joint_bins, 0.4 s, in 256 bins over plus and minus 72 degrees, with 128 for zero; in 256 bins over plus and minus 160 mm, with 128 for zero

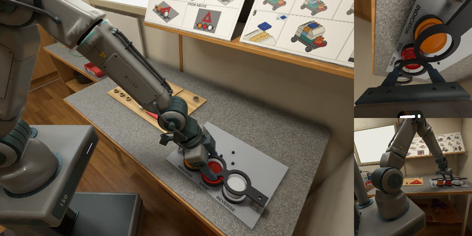R joints -18 31 -15 114 6 7 8, 627 30 860, 49 -6 -87, 12 99 0, 74. Torso joints 455. Base. Camera 559 -288 1355, -7 73 -68, 100 5 -5

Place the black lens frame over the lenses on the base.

131 130 131 128 128 124 127 160 128 128 128 128
